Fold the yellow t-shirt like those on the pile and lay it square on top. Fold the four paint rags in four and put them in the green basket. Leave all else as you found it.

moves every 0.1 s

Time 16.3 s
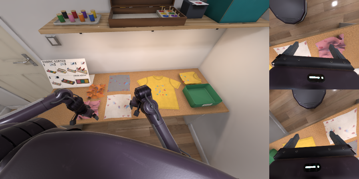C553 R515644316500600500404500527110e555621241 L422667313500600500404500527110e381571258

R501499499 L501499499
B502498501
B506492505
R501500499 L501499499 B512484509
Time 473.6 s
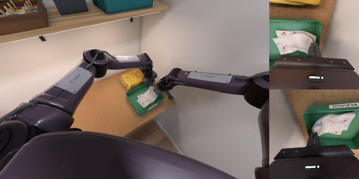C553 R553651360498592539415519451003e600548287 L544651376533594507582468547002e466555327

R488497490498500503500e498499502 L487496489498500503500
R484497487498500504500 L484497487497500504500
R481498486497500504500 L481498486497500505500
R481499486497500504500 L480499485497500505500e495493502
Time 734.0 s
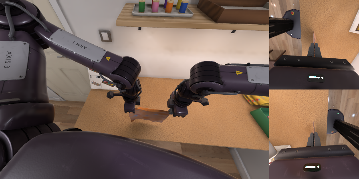C553 R555618301499600500491500400002e616522268 L501618307500600500509500600002e434521323

hold
hold
hold
hold
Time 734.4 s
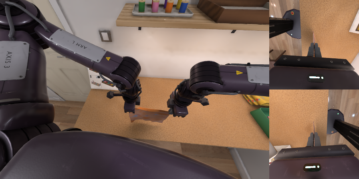C553 R555618301499600500491500400002e616522268 L501618307500600500509500600002e434521323

hold
hold
hold
hold
R501501500 L498501500
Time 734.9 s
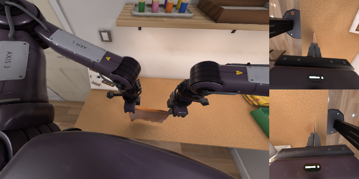C553 R555618301499600500491500400002e616522268 L501618307500600500509500600002e434521323

R501503500 L497502500
R502506500 L497505500
R503508501 L496508501
R503511503 L495511504
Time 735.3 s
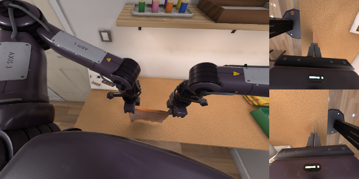C553 R555620302499600500491500400002e616523268 L501620307501600500510500600002e434522323

R503513505 L495513506500500501500
R504515506 L496514507
R505515509 L496515509
R505515512 L497515513501500500500
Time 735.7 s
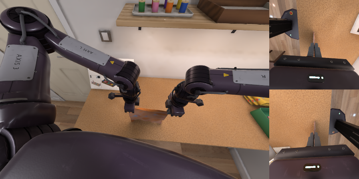C553 R555626305498600500491500400002e615526271 L500626310500600500510500600002e435526324

R505515516501500498500 L497514516
R505515519 L497514520502500501500
R505514521501501498500e490505512 L497514522e504506503
R506514522501501498500e490505512 L498513523e503504502
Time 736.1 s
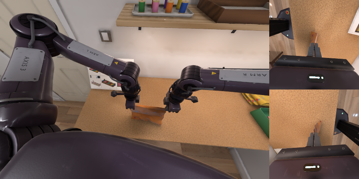C553 R556632313499600501491501400002e612529275 L501632318501600502510498600002e436529326

R506514523502500498500e490507512 L498513523502500501500
R505514522e490508512 L497514523
R505514521e490509512 L497514522
R506514520502501498500e490509511 L497514521501500500500
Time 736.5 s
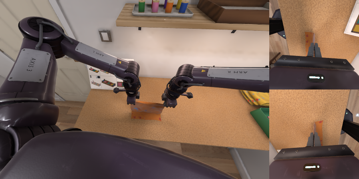C553 R557638323499600503491503400002e608532280 L502638328500600503510497599002e438531326

R506514520e489509511 L498514521502500500500
R505515520e489510511 L497514520
R506515519501500499500e488510511 L497514520502500501500
R506514519502500499500 L497514521
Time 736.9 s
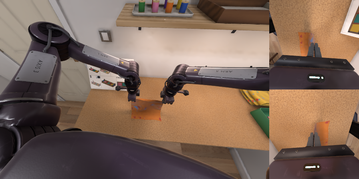C553 R558644332499600505491504401002e604536284 L503644337501600505510495599002e440534327

R506514519502500498500 L497514521502500501500
R506515520502500498500 L497514520
R505515519 L497514520502499501500
R505513518502501498500 L497513519
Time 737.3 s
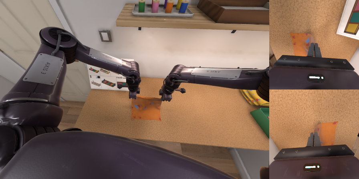C553 R558649340499600507491506401002e600540287 L504649345501600506510494599002e443538328

R506512516 L497512517502500500500
R505510513 L496510513
R505508509 L496508510
R505505506501500498500 L496505508501500501500
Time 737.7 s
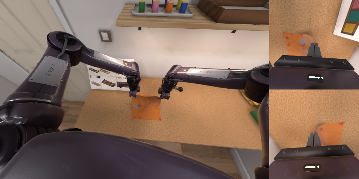C553 R559654347499600508491508401002e596543290 L504654352502600508510492599002e445541329

R505504503 L496503505
hold
R504501500
hold
hold
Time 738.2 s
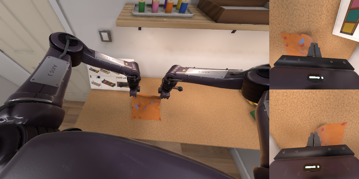C553 R559655348500600509491508401002e596544290 L505654353502600508510492599002e445542329

R503501497 L495501499
R503502496 L495502497
R503502493 L496503493
R502503490 L497503490
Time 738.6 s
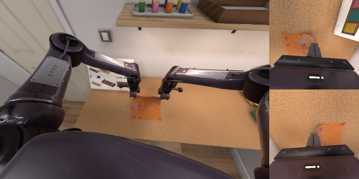C553 R559655346500600508491508401002e596544290 L505655351501600508510492599002e445542329

R501504486499500499500 L498504487499500501500
R501505482 L498505483e496510500
R500506479e503502498 L497506479e495513500
R499507477499501499500e504501498 L496507477499500501500e496511500
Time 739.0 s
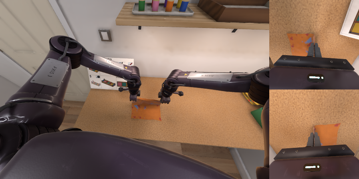C553 R558657338500600507491507401002e599544288 L504657343501600507510493599002e444545329

R499507476e506502497 L496507476e500505500
R499509474499500500500e508509495 L496509475499500500500
R500510476499500500500e510514494 L496510476
R499511478499500500500e507515496 L496511478499500501500
